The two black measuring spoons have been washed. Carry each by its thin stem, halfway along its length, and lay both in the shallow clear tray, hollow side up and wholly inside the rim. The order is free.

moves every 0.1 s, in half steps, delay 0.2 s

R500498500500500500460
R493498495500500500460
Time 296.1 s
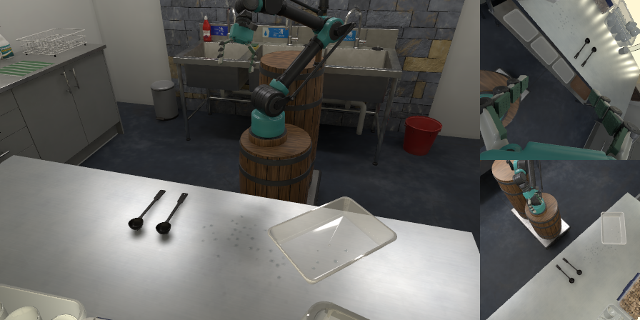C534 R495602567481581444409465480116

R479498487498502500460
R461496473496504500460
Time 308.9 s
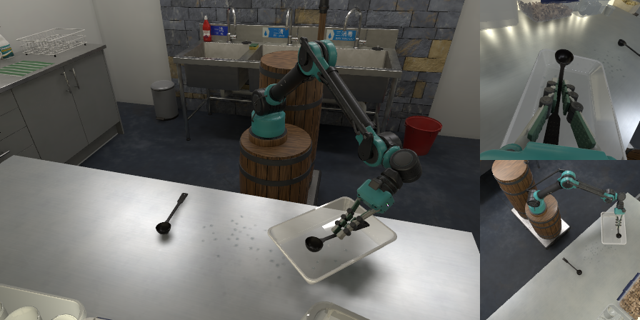C534 R567670415427556461453500588009

R500548504
R498544504
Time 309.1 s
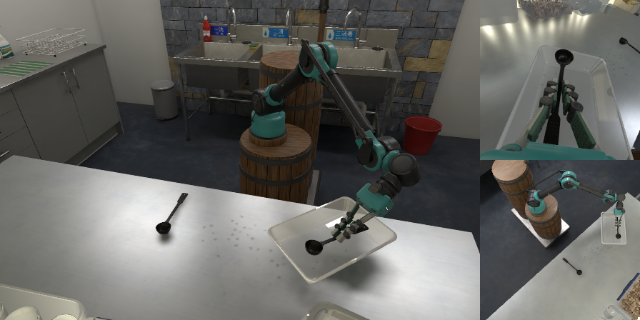C534 R568674415427555461453500588009

R498534502
R500524502
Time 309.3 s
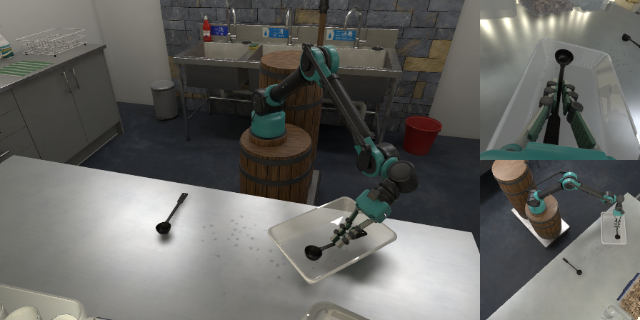C534 R568680415426555461453500588009

R500518502
R500510502
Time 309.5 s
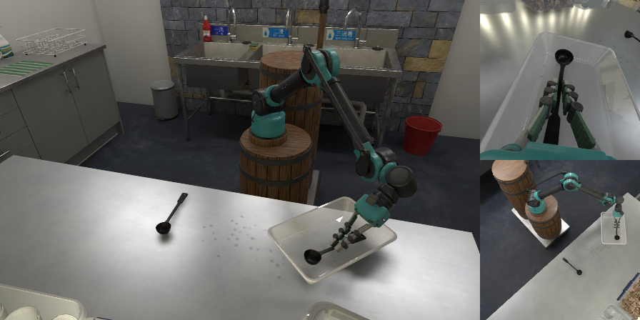C534 R568684415426555461453500588009

R498502502
hold
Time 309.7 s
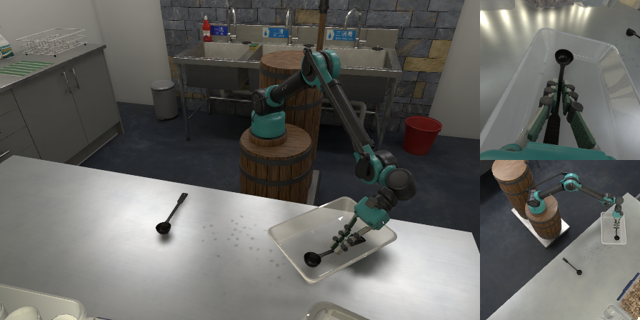C534 R568686415426555461453500588009

hold
hold
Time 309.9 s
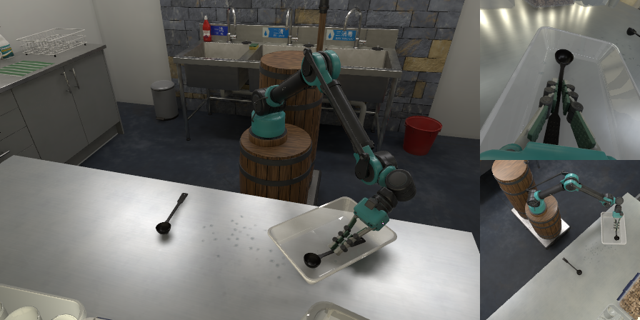C534 R568686415426555461453500588009

hold
hold
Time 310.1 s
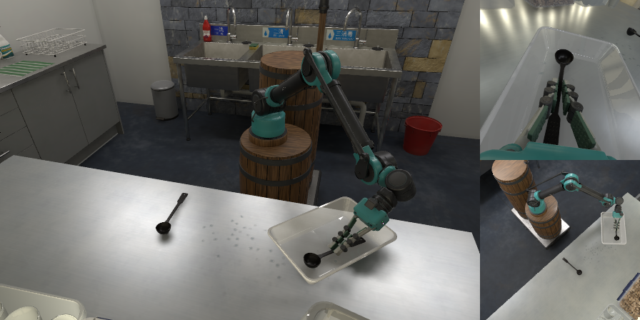C534 R568686415426555461453500588009

R502496502
hold
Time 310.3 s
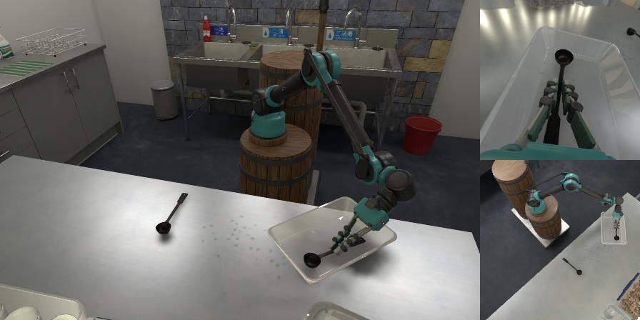C534 R568686415426555461453500588009

hold
hold
